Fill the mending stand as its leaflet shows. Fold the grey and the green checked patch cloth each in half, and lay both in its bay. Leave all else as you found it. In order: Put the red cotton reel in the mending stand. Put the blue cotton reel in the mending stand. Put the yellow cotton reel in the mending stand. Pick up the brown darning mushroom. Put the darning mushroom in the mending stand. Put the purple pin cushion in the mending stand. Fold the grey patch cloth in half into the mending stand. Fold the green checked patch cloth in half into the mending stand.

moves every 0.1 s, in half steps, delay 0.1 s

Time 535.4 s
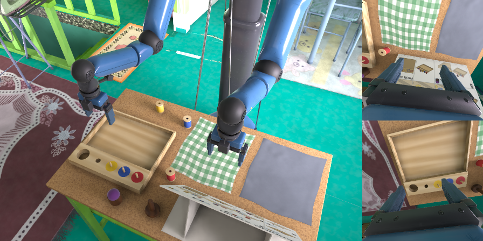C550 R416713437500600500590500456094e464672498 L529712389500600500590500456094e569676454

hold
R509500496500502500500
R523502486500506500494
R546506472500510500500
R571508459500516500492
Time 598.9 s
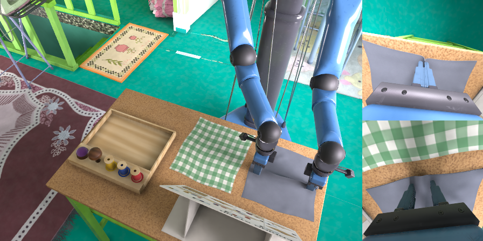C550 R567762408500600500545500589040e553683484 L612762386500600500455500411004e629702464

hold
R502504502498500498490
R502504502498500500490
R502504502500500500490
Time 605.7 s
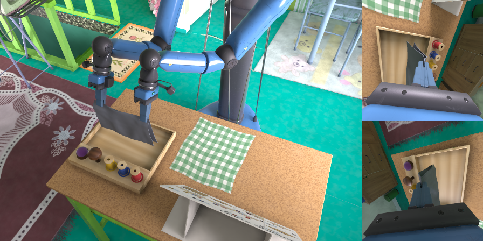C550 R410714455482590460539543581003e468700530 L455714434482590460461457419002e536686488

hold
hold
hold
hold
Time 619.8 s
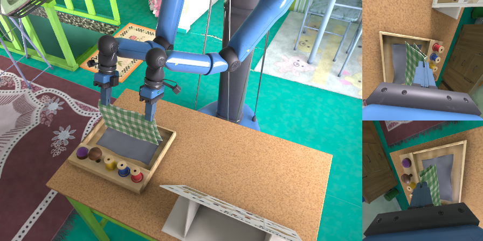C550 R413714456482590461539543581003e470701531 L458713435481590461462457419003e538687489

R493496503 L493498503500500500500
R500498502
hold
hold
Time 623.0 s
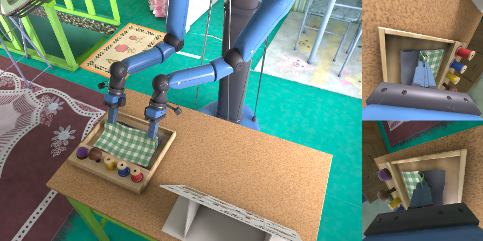C550 R415752464477584451536555576003e486709551 L460752442476584450465445424003e550698499

R513528527 L513530527498500502500
R507518516500500502500 L509518516
R503506505 L503506505
hold
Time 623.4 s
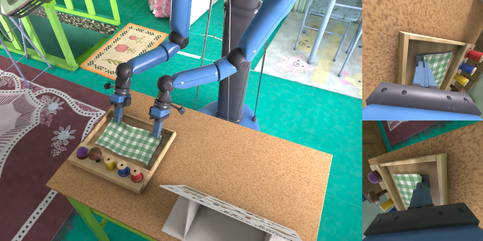C550 R418758469476583449535556575003e489709554 L463758447476583449465444425003e553700501

hold
hold
R500498500500500500513 L500498500500500500513
hold
R500500500 L500500500
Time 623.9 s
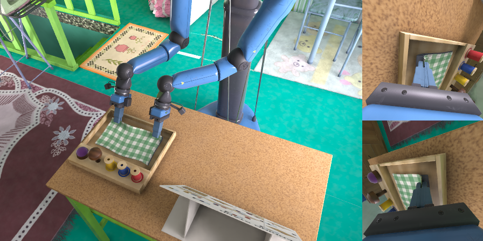C550 R418758469476583449535556575003e489709554 L463758447476583449465444425003e552699501

hold
hold
hold
hold
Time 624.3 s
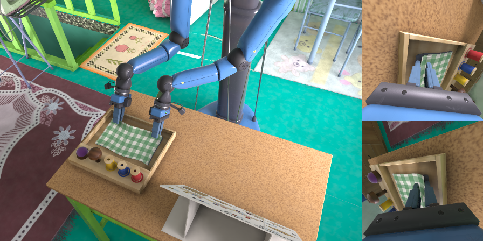C550 R418758469476583449535556575016e489709554 L462758447476583449465444425015e552699501

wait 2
R506484511 L508484512
R510466520498502498504 L512466523500500500504
R510450520500502498500 L510450522502500498500
R507440516505500497517 L509438516505500497517
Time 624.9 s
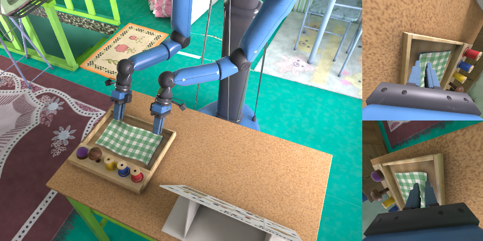C550 R420749472476583450536555575016e491710556 L465749451476583450464445425026e555701503

R502426509509500496500 L505424507509500496500
R500414502511500494540 L500414502511500494530
R502408502511500494534 L501406504509500496500
R504410509507500497537 L504408509507500497534
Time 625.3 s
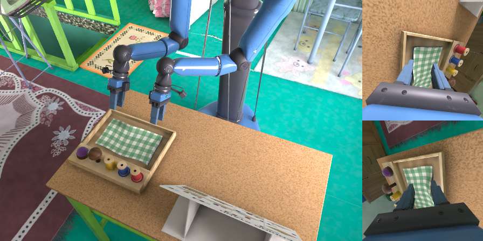C550 R420731473479587456538549579064e487709552 L465731452479587456463451421068e552700501

R506426511 L506426509
R504448511 L505448507
R503472505 L501472504
R500492500
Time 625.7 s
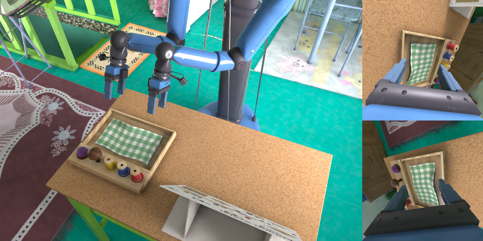C550 R421721475479587456538549579080e484709549 L466721454479588457462452421080e550698501

hold
hold
hold
hold
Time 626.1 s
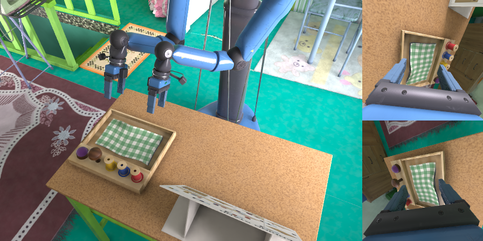C550 R421721475479588456538548579080e484708549 L466721454479588457462452421080e550698501

hold
hold
hold
hold
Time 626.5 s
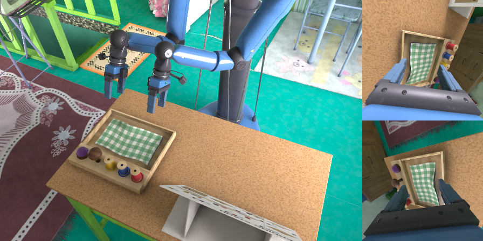C550 R421721475479588456538548579080e484708549 L466721454479588457462452421080e550698501

hold
hold
hold
hold
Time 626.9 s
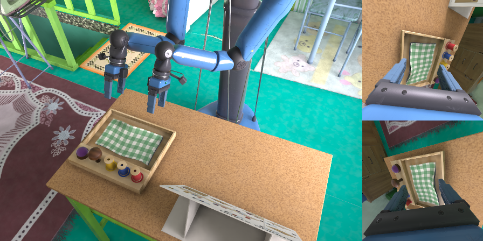C550 R421721475479587456538548579080e484708549 L466721454479588457462452421080e550698501

done
